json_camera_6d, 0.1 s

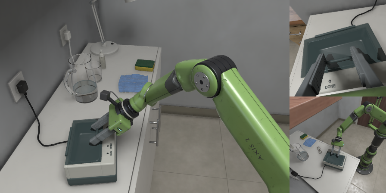R -164 121 821, -77 54 34, -9 -61 79, 53. Camera 725, 0 -79 -61
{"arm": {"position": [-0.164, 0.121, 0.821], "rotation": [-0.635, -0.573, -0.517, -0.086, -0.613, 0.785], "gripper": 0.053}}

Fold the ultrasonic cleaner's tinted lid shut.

{"arm": {"position": [-0.164, 0.123, 0.822], "rotation": [-0.636, -0.573, -0.517, -0.087, -0.613, 0.786], "gripper": 0.050}}
